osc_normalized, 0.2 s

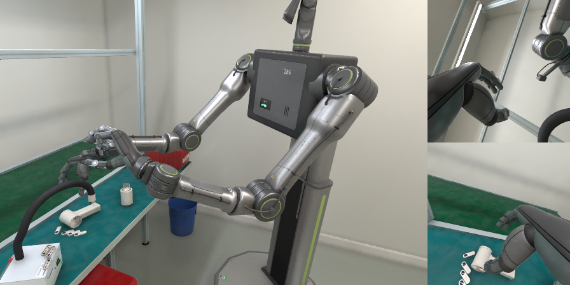R 863 -279 168, 33 8 -94, 54 -83 12, 92, tips 18 1 148, 28 110 149, 7 111 149, -12 48 79, -25 46 71. L 795 -16 413, 86 -47 -18, 18 62 -77, 48, tips 18 -23 148, 28 -89 149, 7 -89 149, -12 -48 79, -26 -47 71. Camera 829 779 731, -45 -82 -35, -88 46 7

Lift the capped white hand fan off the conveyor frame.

[-0.001, 0.000, -0.108, 0.000, 0.000, 0.000, -0.60, 0.000, 0.000, 0.000, 0.000, 0.000, 0.000, 0.000, 0.000, 0.000, 0.000, 0.000, 0.000, 0.000, 0.000, 0.000, 0.002, 0.000, -0.109, 0.000, 0.000, 0.000, 0.16, 0.000, 0.000, 0.000, 0.000, 0.000, 0.000, 0.000, 0.000, 0.000, 0.000, 0.000, 0.000, 0.000, 0.000, 0.000]
